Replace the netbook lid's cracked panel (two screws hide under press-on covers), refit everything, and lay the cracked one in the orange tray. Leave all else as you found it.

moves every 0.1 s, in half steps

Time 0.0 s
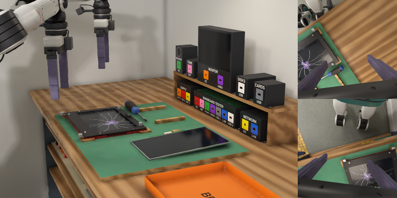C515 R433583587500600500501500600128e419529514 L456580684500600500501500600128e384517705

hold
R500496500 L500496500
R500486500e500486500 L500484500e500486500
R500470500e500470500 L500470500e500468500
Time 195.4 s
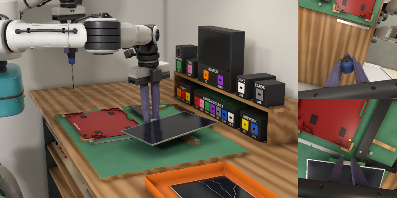C515 R499608598504600503575495566023e474533524 L421570703500600500431500428031e357529731

R393508535497436503500
R393508535496436501500
R394508534496434501500
R393508535497434503500e504498539
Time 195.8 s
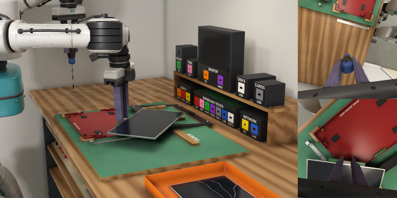C515 R475611606501600502533498594023e475533529 L421570703500600500431500428031e357529731

R393508535498436501500e504500547
R394506534497436500500e504502553
R394508534497434500500e500502564
R396508536497434500500e497502572
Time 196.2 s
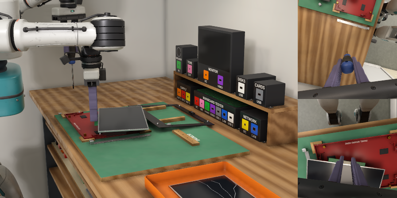C515 R451613614500600500482500598023e475534541 L421570703500600500431500428031e357528731

R403506532499440498500e492504573
R439504519500464500500e494502545
hold
R500498500
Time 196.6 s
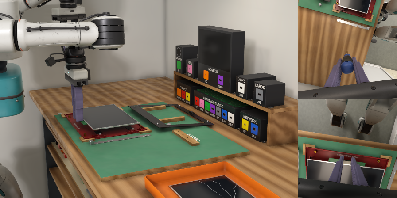C515 R440613617500600500461500592023e474534552 L421570703500600500430500428031e357529731

hold
R501500502
R503506500
R503510500
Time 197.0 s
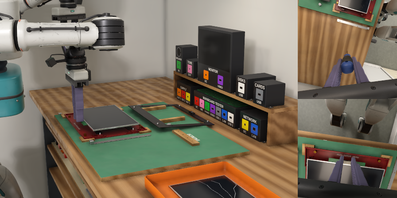C515 R440614618500600500461500592023e474535552 L421570703500600500430500428031e357529731

R503514500
R501514502
R501512502502502499500
R501508502
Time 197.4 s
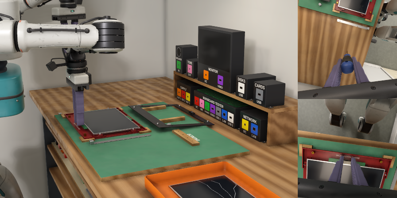C515 R441618618500600500462500592023e474536552 L421570703500600500431500428031e357529731

R500504500
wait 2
R502500499499500498500
hold
R500502500
